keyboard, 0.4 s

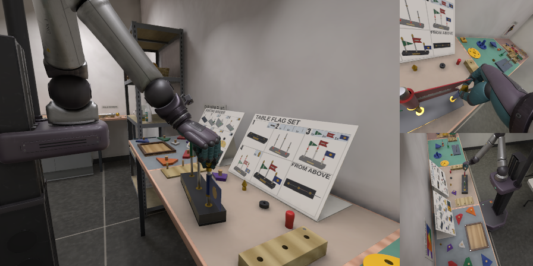R 27 191 521, 13 98 15, 89 -4 -45, 3, tips 16 33 124, 17 56 125, 7 45 63, -10 43 56, -22 42 51. Base. Camera 353, 0 19 98, 100 0 0

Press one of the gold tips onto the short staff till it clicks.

> f8 s1 x3 thumb 1 9 -5 index 2 -10 -6
